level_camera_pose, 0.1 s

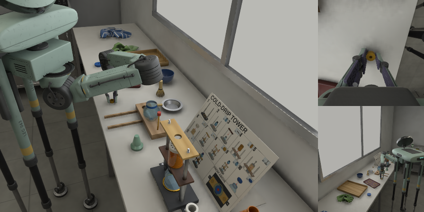R -233 763 1146, 0 100 0, -93 0 -36, 24. Base. Camera 785, 2 57 82, 100 -4 0
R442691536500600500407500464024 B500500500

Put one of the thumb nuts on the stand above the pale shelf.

R442691536500600500407500464017
